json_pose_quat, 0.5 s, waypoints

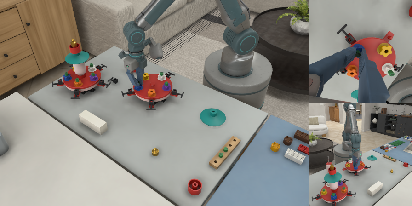R 481 -264 844, -3 -1 -100, -100 1 3, 14. Base. Camera 1216 465 1640, -56 -49 -67, -64 77 -3
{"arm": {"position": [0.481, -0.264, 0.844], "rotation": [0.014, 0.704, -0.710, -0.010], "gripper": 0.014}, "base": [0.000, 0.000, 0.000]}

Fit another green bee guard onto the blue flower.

{"arm": {"rotation": [0.015, 0.704, -0.710, -0.011], "gripper": 0.025}}
